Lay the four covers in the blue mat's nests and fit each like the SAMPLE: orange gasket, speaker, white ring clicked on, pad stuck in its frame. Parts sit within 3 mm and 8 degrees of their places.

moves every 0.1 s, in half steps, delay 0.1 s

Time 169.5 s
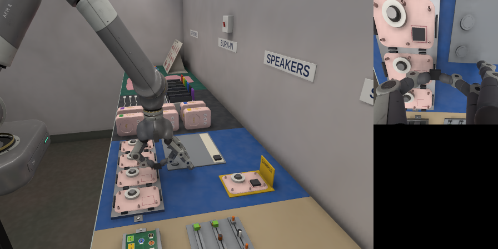C525 R471617423501600501598499519018t500476658i530603672m500518660r470606671e413468420

R475506479
R493502495
hold
hold
R502512499
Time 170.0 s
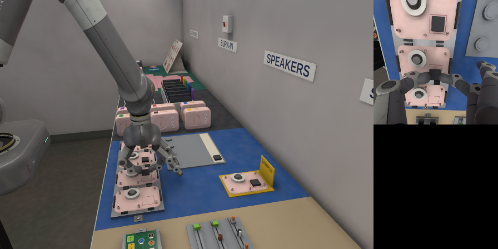C525 R464618417500600500598500520018t500476658i530603672m500518660r470606671e411466417

R501522497i500501500
R502522499500502500500t500502499i500502499m500496498r500501499
R500518500i500503498
R500512500i500503498r500502498
R500508500i500503498r500501499
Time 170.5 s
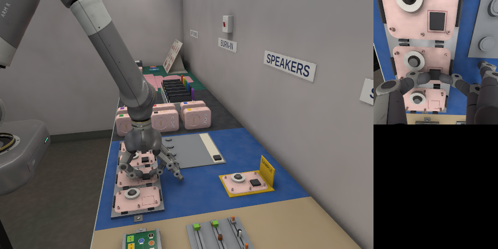C525 R465623417500600500598500519018t500476658i530604671m500518660r470607671e415469418

Ri500503498m500497499r500501499
Rr500501499
Ri500502499r500502499
Ri500502499
hold
Rt500501500m500498500
Rt500501500i500499500m500499500r500499500
Rt500499500m500501500
Rt500497500m500503500
Rt500496500m500504500
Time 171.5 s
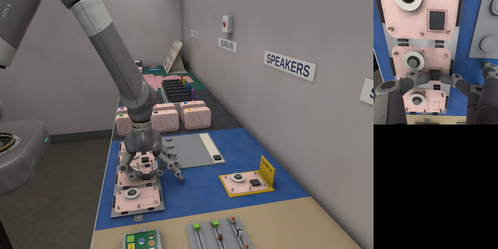C525 R465624417500600500598500519019t500475657i530608669m500518659r470608669e415469418

Rt500495500m500504500
Rm500503500
Rt500499500i500503499m500503500r500503498
hold
Ri500502499
R501494502m500502501
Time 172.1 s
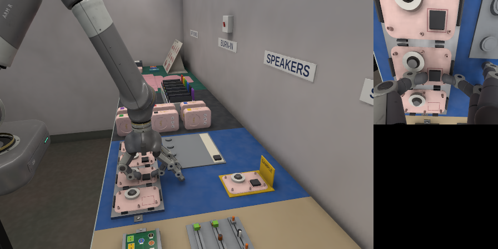C525 R465624417500600500598500519029t500471657i530611667m500523659r470611667e416469418

R504480503
R517470507i500506496r500506496
R543470520t500501501i500510493r500508495
R565478533499500498500i500511492r500509494e509516525
R581488541i500508494r500508494e521528532
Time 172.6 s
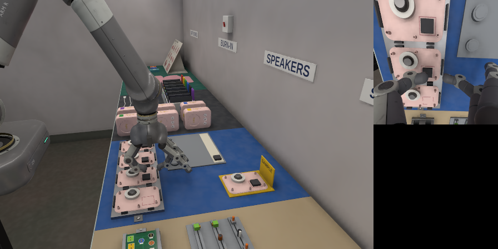C525 R471618421500600500598500519030t500472657i530618663m500525660r470617663e413468419

R584494544i500505496r500505495e532534531
R586496543501500497500r500504497e536536529
R587496544i500501499e536538526
R587498544e538542525
R589500543503500496500e540544524
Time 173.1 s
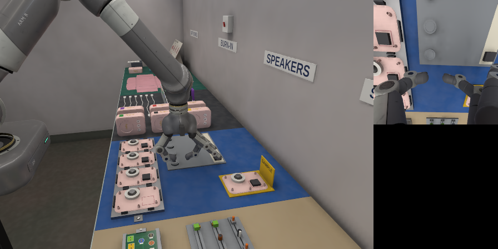C525 R495616433501600500598499519029t500472658i530624658m500525660r470625657e422477427

R586500543i500502498
R586502543i500502498
R587504544501500497500
R580506539502500495500
R559512530i500503497
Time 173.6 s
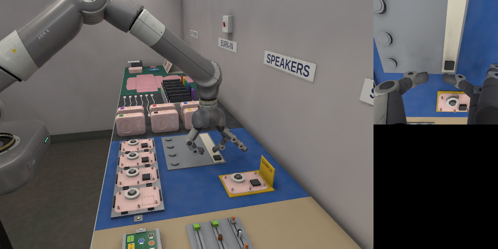C525 R521617446503600500598497519029t500472658i530623659m500525660r470625657e437495434

R537514519
R517508507
hold
hold
hold
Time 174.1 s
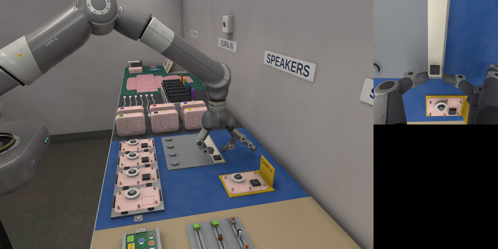C525 R526619448504600501598496519029t500472658i530623659m500525660r470625657e440500434

R501514502
R498524501500498500500
R500526500
R499520498
R499514498
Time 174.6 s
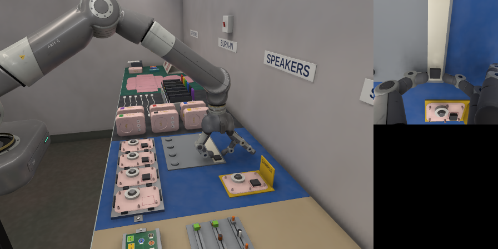C525 R526624448504600501598496520029t500472658i530623659m500525660r470625657e441502435

R500508500
R500504500
hold
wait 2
Rt500505500i500502498m500496501
hold
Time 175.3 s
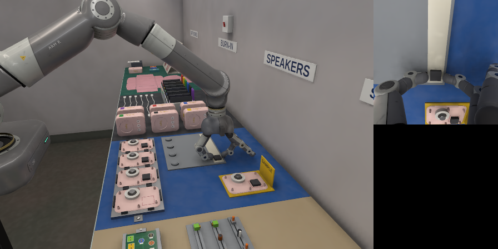C525 R526625448504600501598496519029t500472658i530623659m500525660r470625657e441503435

Rt500505500m500495500
Rt500504500m500495500
Rt500503500m500495500
Rt500499499m500498499
Rt500500498i500499500m500496497r500495504
Ri500496503r500493506
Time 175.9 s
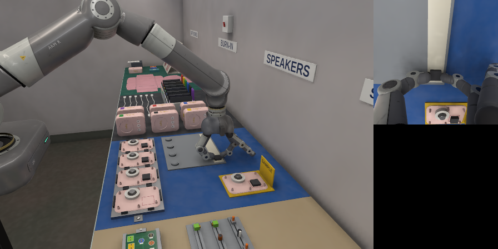C525 R526625448504600501598496519020t500477659i530622660m500520661r470625657e441502435

R500498500t500503499i500495504m500495498r500493506
R499496498i500497503r500492506
R499490498i500499501r500492506
R498482496m500495498r500492506
R487476489i500499500m500495498r500492505
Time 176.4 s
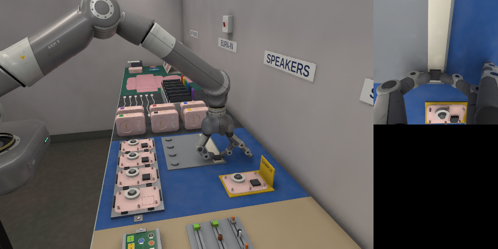C525 R526624448504600501598496519018t500477658i530614666m500519660r470613666e441501434

R472476472i500499501
R455478454
R441484436i500496502r500496502
R433490429i500498501r500496502e465446476
R430494428
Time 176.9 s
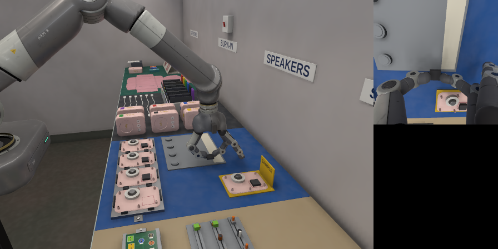C525 R517619438505600501598495520018t500477658i530612667m500519660r470606671e435490430

R428496429i500496502
R429496427
R429496427
R431498426499500503500i500495503
R429500427
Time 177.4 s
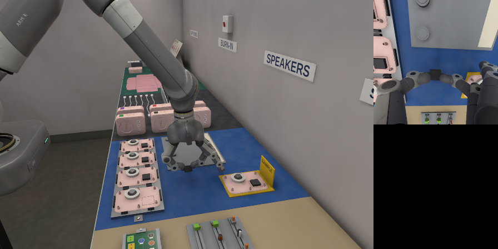C525 R495617416505600501598495520018t500477658i530606671m500519660r470603672e424474417

R429500427
R430500428
R432502427499498503500
R438504435
R451508451
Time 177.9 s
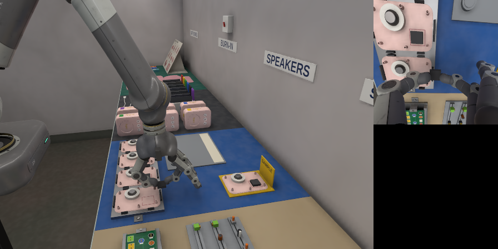C525 R477617397504600501598496521018t500477658i530602673m500519660r470603672e419467407

R470508469
R488504486
hold
hold
hold
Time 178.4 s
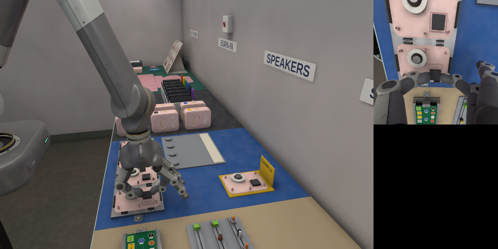C525 R470619390503600501598496521018t500477658i530602673m500519660r470603672e418465402

R501510502
R501520502i500502499m500496499r500502499
R501522502498500501500i500503498m500497499r500503499
R500518500i500504498r500504498e518512513
R500512500i500504498r500503498e512508510
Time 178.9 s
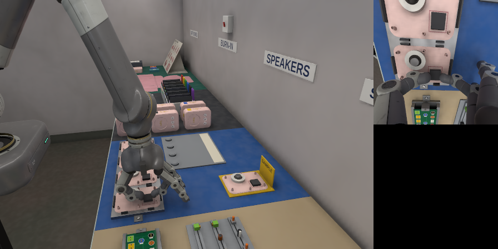C525 R470622390503600500598497521018t500477658i530603672m500519660r470604672e421467403

R500508500i500503498r500502498
Rt500502499i500502498r500502498
Ri500502498r500502499
Rr500502499
Ri500502499r500502499
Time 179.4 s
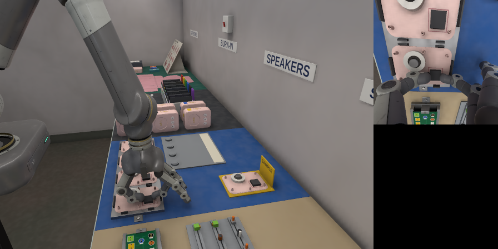C525 R470623390503600500598497521019t500477657i530608669m500519659r470608669e422468404

Rm500498500
Rt500501500i500499500m500499500r500499500
Rt500499500m500501500r500499500
Rt500497500m500502500
Rt500496500m500504500
Rt500495500m500504500
Rm500504500
Rt500499500i500506497r500506497
